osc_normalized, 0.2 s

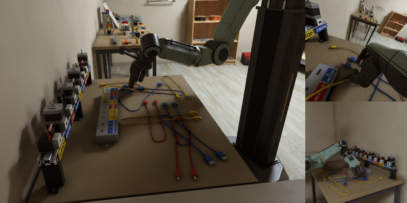R 656 -89 25, 31 -13 -94, -41 -91 0, 12, tips 22 34 129, 24 78 131, 8 53 89, -13 48 80. Base. Camera 979 885 434, -37 -82 -43, -91 41 -1

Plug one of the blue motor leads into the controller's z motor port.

[0.081, -0.050, -0.025, 0.000, 0.000, 0.000, 0.79, 0.000, 0.000, 0.000, 0.000, 0.000, 0.000, 0.000, 0.000, 0.000, 0.000, 0.000, 0.000, 0.000, 0.000, 0.000]
